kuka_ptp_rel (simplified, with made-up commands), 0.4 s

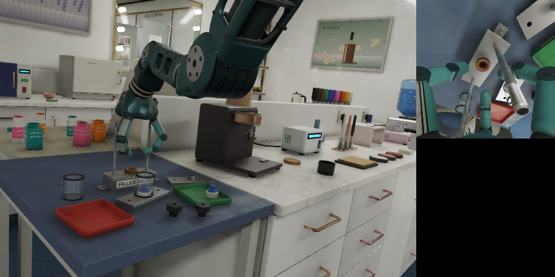R joints 45 33 67 12 -62 162, 481 -370 959, 0 0 -100, -88 48 0, 48, tips 0 -38 145, 25 15 137, -25 14 137. Torso joints 814. Camera 104 344 1160, 26 -95 -18, -95 -28 11

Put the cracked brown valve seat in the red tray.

PTP_REL {A1 -0.48, A2 0.71, A3 -2.24, A4 -0.86, A5 1.72, A6 0.71}
GRIP(40.4)
SET_thumb({thumb_x 0.0, thumb_y -0.1, thumb_z 2.5})
SET_index({index_x -2.7, index_y -0.7, index_z 0.1})
SET_middle({middle_x 2.3, middle_y -1.5, middle_z 0.6})
